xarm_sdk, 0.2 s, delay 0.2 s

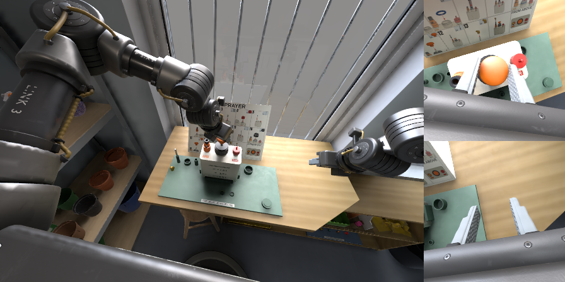R 506 -321 233, 51 1 -86, 1 -100 0, 48. L 545 47 265, 45 -24 -86, -47 -88 0, 42. Base. Camera 129 14 686, 67 12 -73, 18 -98 0
right.set_servo_cartesian([506.5, -320.9, 233.2, 179.9, -30.9, 0.9])
right.set_gripper_position(369)
left.set_servo_cartesian([544.8, 46.8, 265.3, -179.9, -30.3, -28.1])
left.set_gripper_position(325)
base.move(0.0, 0.0, 0.0)

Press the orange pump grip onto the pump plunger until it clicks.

right.set_servo_cartesian([506.5, -321.0, 233.2, 179.9, -30.9, 0.9])
left.set_servo_cartesian([544.1, 47.1, 256.1, -179.9, -30.3, -28.1])
left.set_gripper_position(249)
